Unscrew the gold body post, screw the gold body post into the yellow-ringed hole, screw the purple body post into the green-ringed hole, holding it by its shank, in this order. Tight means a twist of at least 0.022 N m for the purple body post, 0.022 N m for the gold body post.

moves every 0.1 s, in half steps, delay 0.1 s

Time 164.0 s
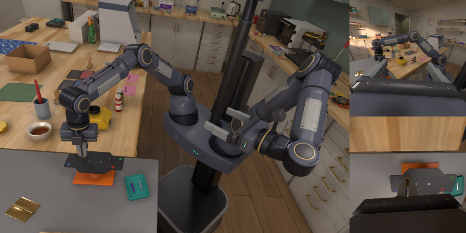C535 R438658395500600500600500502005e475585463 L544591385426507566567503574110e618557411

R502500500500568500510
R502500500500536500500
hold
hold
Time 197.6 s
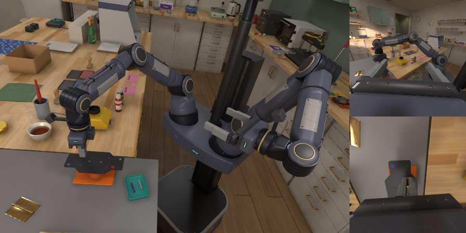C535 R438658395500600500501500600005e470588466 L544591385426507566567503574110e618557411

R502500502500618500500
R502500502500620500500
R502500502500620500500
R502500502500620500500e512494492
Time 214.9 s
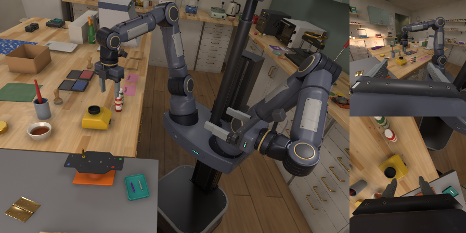C535 R448629461500600499592500460060e499555519 L544591385426507567567503574110e618557411

R507488550
R506494532
R503498515
hold
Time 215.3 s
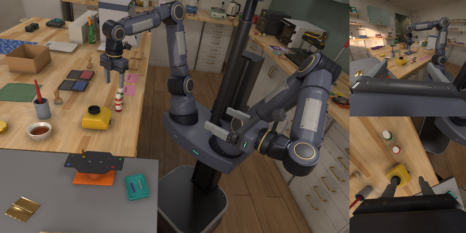C535 R450626472500600499592500460060e504555528 L544591385426507567567503574110e618557411

hold
hold
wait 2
R500502498
hold
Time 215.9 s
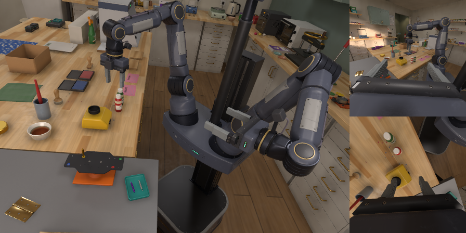C535 R450626473500600500592500460060e504555528 L544591385426507566567503574110e618557411

hold
hold
L494510501498502500489
L486520499496502497477
L474536497493504495500
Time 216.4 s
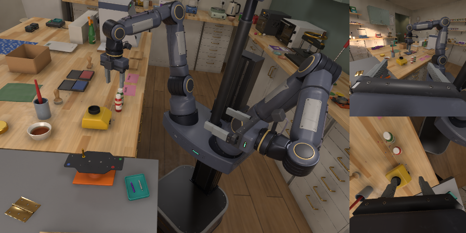C535 R450626473500600500592500460060e504555528 L543591385426507567567503574110e618557410

L462550497489506492470
L450564495486508487500
L440574495484510487487
L436580494482510487500
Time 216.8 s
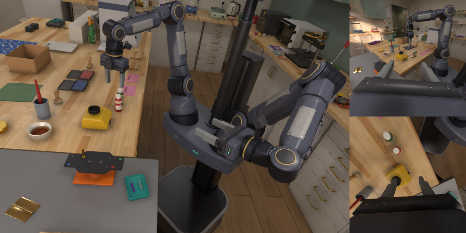C535 R450626473500600500592500460060e504555528 L535602384430517569571504570074e618561401

L434584494482510485489
L434584494482510485500
L434584494482510487488
L436582494480512486500
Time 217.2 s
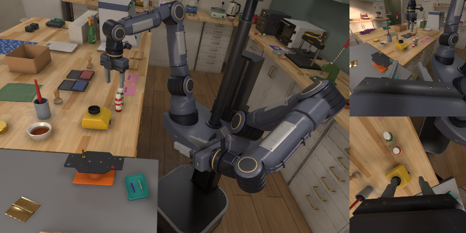C535 R450626472500600500592500460060e504555528 L520619383439532572577505563052e612570385

L436582494481512484488
L436582494482510485500
L436580494484510487489e430544459
L434582494482512487500e423548464
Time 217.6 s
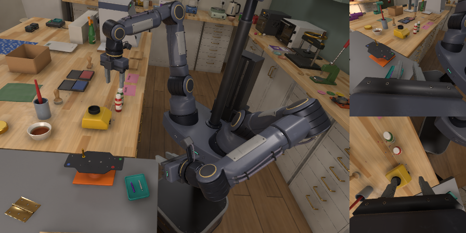C535 R450626472500600500592500460060e504555528 L506637381450548572583504555028e599578374

L436582494482512487500
L440580495484510487497
L448572497486508489500
L460564497489508492500
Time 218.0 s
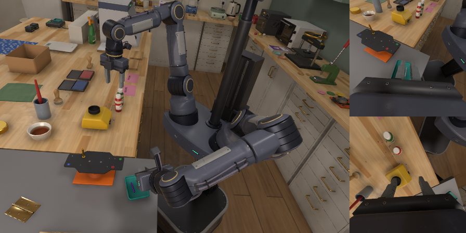C535 R450626472500600500592500460060e504555528 L494652380460559570588502548014e581589368

L472550497491506494500
L484534499494502497500
L494522501
hold
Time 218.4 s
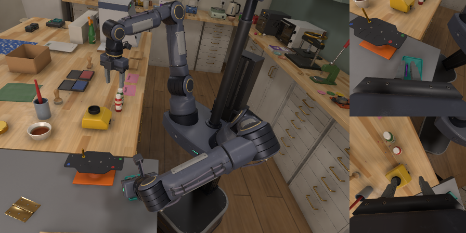C535 R450626472500600500592500460060e504555528 L485665379468567567590500543014e570595367

L502502500
hold
hold
L502508500
L502514500
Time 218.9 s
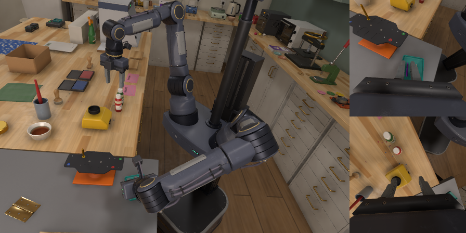C535 R450626472500600500592500460060e504555528 L485666379468567567590500543014e570596367

L502522500
L502526502
L502526502
L502520500
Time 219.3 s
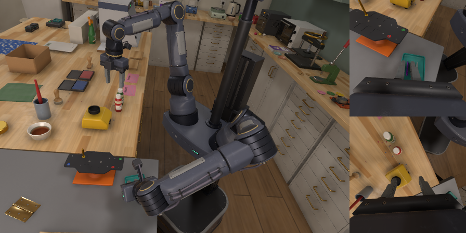C535 R450626472500600500592500460060e504555528 L485671379468567567590500543014e569598366

L502514500
L502510500
L502506502
L502506502500500498486
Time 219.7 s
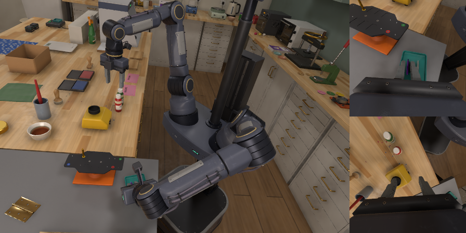C535 R450626472500600500592500460060e504555528 L485673379468566567590500543014e569599365

hold
L502506500498500500500
hold
hold
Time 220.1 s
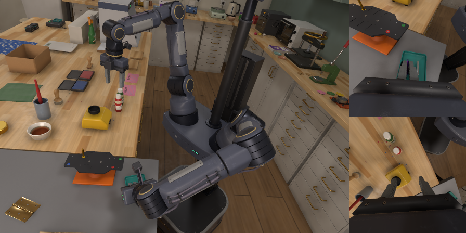C535 R450626473500600500592500460060e504555528 L485673379468567567590500543005e569599365

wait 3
L502498500
L502486500
L502468502
L502454502
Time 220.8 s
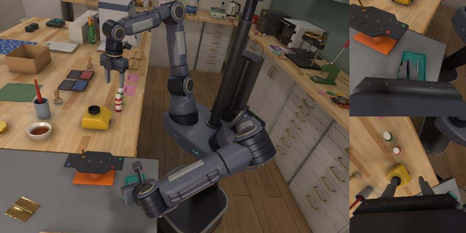C535 R450626472500600500592500460060e504555528 L485672379468567567590500543005e569598366

L502442502500502502500
L500438502497504504500
L497442506492512513500
L494452509487518524500
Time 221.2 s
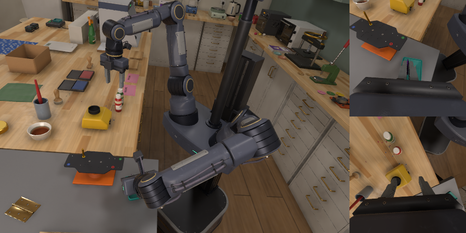C535 R450626472500600500592500460060e504555528 L485660379468567567591502542005e571592369

L494466511479528535500e520488502
L492478513472536542500e521494498
L489486516467540547500
L489488518465542548500
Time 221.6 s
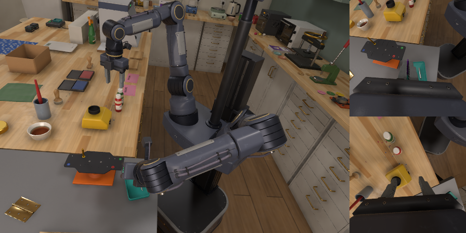C535 R450626472500600500592500460060e504555528 L483652381465569563593529521005e575589369

L489490518463544548500
L489490518460546550500
L489492516461546548500
L489492516459546545500
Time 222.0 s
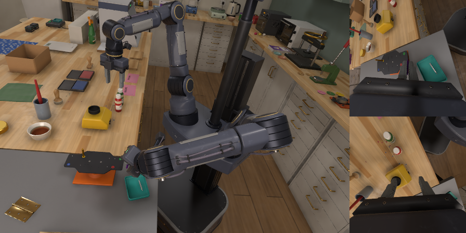C535 R450626472500600500592500460060e504555528 L480650385458572556576561479005e578587369

L489494518460546543500
L489494518458546543500
L489496518456546541500
L489496518454548540500e507506493
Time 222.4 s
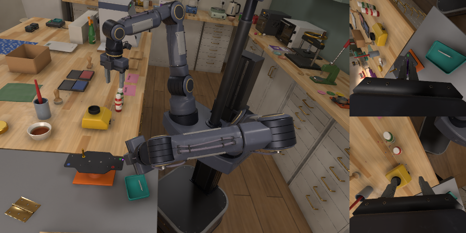C535 R450626472500600500592500460060e504555528 L478648389452573549539568438005e581587369

L489498516454548538500
L489500516453548536500
L489500518453546534500
L489502518451546534500
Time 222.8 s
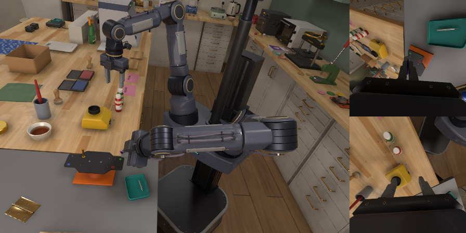C535 R450626472500600500592500460060e504555528 L475647392448574542494545411005e582588368

L491508517456542531500
L491516515463536524500
L494522509472526517500
L497524506482516511500
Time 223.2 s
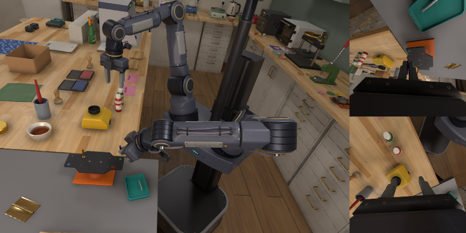C535 R450626472500600500592500460060e504555528 L472649396443574535458510410005e582589368

L501522504491508504500
L502518502
L500512500
hold
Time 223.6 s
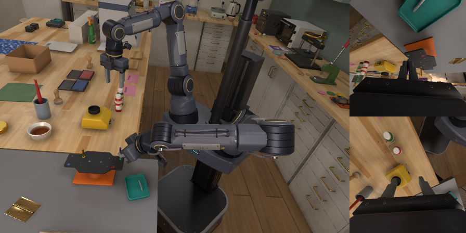C535 R450626472500600500592500460060e504555528 L472653396442574533451500413005e581590367

hold
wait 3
L504500503
hold
hold
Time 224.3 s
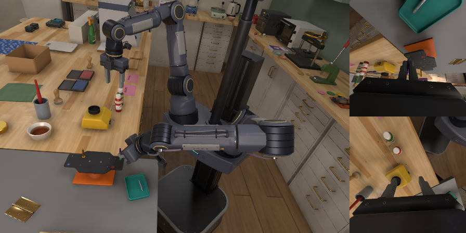C535 R450626472500600500592500460060e504555528 L472654396442575533451500413005e581590367

L502502500
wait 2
L502506502
L502508500
L502508500
L502508500
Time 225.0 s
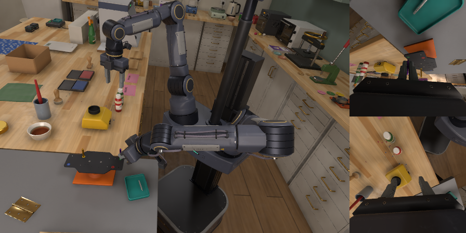C535 R450626472500600500592500460060e504555528 L472655396442574533451500413005e581591367

hold
hold
hold
L500504500
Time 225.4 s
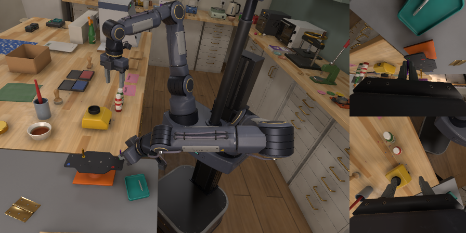C535 R450626472500600500592500460060e504555528 L472655396442575533451500413005e581591366

L500506500
L502506502
L502506502
hold
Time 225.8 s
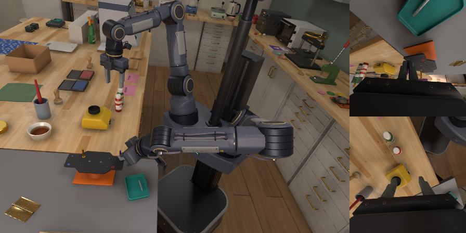C535 R450626472500600500592500460060e504555528 L472656396442574533451500413005e580591366

L502506500500502500500
L502506500500512500500
L502506500498524498500
L500506500498540498500
